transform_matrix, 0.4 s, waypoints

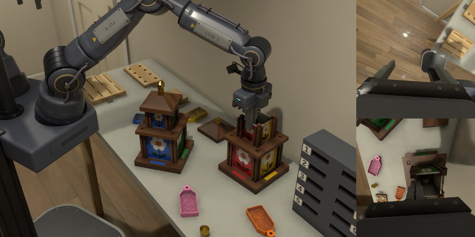R 282 -698 193, 0 0 -100, 97 -25 0, 2. L 401 382 334, 0 0 -100, 0 -100 0, 110. Base. Camera -635 -1119 885, 67 49 -56, 57 -82 -4
right matrix: 0.251 0.968 -0.004 0.282 0.968 -0.251 0.000 -0.698 -0.001 -0.004 -1.000 0.193; gripper: 0.002
left matrix: 1.000 0.000 -0.002 0.401 0.000 -1.000 0.000 0.382 -0.002 0.000 -1.000 0.334; gripper: 0.110
base: 0.000 0.000 0.000

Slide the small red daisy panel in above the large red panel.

right matrix: 0.251 0.968 -0.004 0.282 0.968 -0.251 -0.001 -0.698 -0.002 -0.003 -1.000 0.193; gripper: 0.016
left matrix: 1.000 0.000 -0.002 0.401 0.000 -1.000 -0.001 0.382 -0.002 0.001 -1.000 0.334
